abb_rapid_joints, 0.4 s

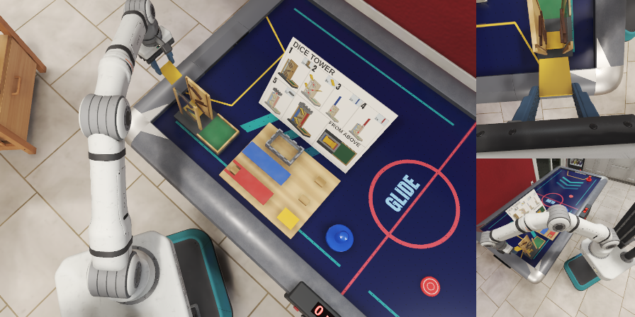R joints 21 49 62 -9 76 -49, 660 -270 1003, -17 -9 -98, -50 87 1, 48. Torso joints 519. Base. Camera -57 -289 2103, 29 -10 -95, -31 -95 0
MoveAbsJ [21.3,49.0,62.4,-8.7,76.0,-48.8], vmax, fine, tool0;
g_MoveTo 47.7;
Set_torso [518.7];
Set_base [0.0,0.0,0.0];

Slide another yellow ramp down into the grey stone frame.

MoveAbsJ [21.8,48.2,64.7,-8.8,74.0,-48.5], vmax, fine, tool0;
g_MoveTo 44.4;
